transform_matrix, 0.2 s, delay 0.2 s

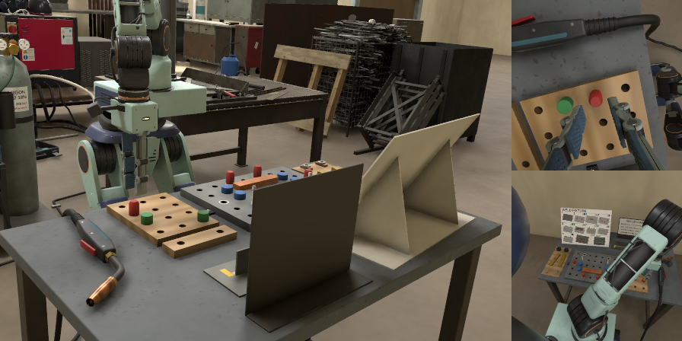R 424 -274 94, 0 1 -100, -100 0 0, 36. Base. Camera 1393 -827 488, -69 65 -31, 67 74 7
matrix: -0.003 -1.000 0.001 0.424 -1.000 0.003 0.008 -0.274 -0.008 -0.001 -1.000 0.094; gripper: 0.036
base: 0.000 0.000 0.000

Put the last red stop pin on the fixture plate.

matrix: -0.004 -1.000 0.005 0.424 -1.000 0.004 -0.001 -0.276 0.001 -0.005 -1.000 0.088
